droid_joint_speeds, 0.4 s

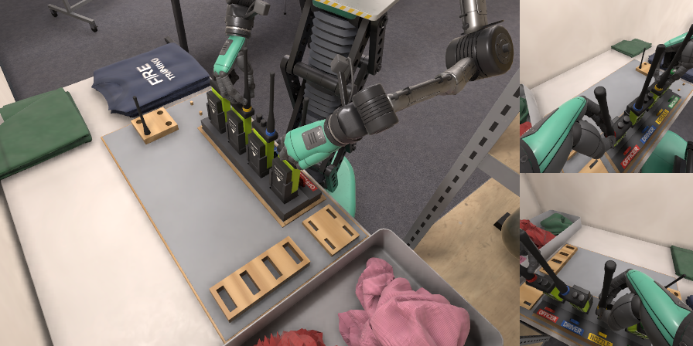R joints 22 33 -52 122 17 -76 87, 388 -7 232, -3 49 -87, 95 -25 -17, 11, tips 14 32 124, 24 58 125, 6 59 125, -10 41 56, -22 42 51. L joints 23 38 -21 91 74 -80 -9, 446 191 230, -39 -28 -88, -79 60 16, 11, tips 14 -31 124, 23 -56 125, 5 -57 125, -10 -41 57, -21 -41 52. Torso joints 455. Base. Camera 888 441 786, -48 -39 -79, -63 78 0

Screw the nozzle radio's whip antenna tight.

[-0.13, -0.75, -0.16, -0.26, -1.13, -1.12, 1.28, 0.89, -0.010, -0.049, 0.015, 0.005, 0.025, 0.010, 0.000, 0.030, 0.013, 0.001, -0.001, -0.002, 0.000, 0.000, 0.000, 0.64, -0.30, -0.41, -0.78, 0.18, -0.68, -1.23, 0.89, -0.006, 0.051, 0.017, 0.003, -0.021, 0.006, 0.000, -0.032, 0.014, 0.000, 0.000, 0.000, -0.001, 0.000, 0.003, -0.001, 0.000, 0.000, 0.000]
